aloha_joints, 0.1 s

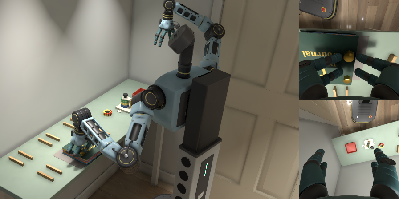R joints 149 49 -114 89 127 -114 -50, 406 -269 415, 0 0 -100, 0 100 0, 112, tips 19 -66 131, 19 66 131, -19 66 131, -19 -66 131. L joints -43 41 47 132 -121 102 107, 269 450 34, 8 2 -100, -26 96 0, 26, tips 19 21 109, 19 -21 109, -19 -20 109, -19 20 109. Torso joints 645. Base. Camera -856 1266 1104, 58 -66 -48, -72 -69 8
[-0.749, 0.721, 0.823, 2.310, -2.119, 1.783, 1.872, 0.23, 0.019, 0.021, 0.109, 0.019, -0.021, 0.109, -0.019, -0.020, 0.109, -0.019, 0.020, 0.109, 2.608, 0.856, -1.984, 1.552, 2.223, -1.984, -0.876, 1.00, 0.019, -0.066, 0.131, 0.019, 0.066, 0.131, -0.019, 0.066, 0.131, -0.019, -0.066, 0.131, 0.645, 0.000, 0.000, 0.000]

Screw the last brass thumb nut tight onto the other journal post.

[-0.706, 0.687, 0.814, 2.312, -2.195, 1.850, 2.482, 0.23, 0.019, 0.020, 0.109, 0.019, -0.021, 0.109, -0.019, -0.020, 0.109, -0.019, 0.020, 0.109, 2.608, 0.856, -1.984, 1.552, 2.223, -1.984, -0.876, 1.00, 0.019, -0.066, 0.131, 0.019, 0.066, 0.131, -0.019, 0.066, 0.131, -0.019, -0.066, 0.131, 0.644, 0.000, 0.000, 0.000]
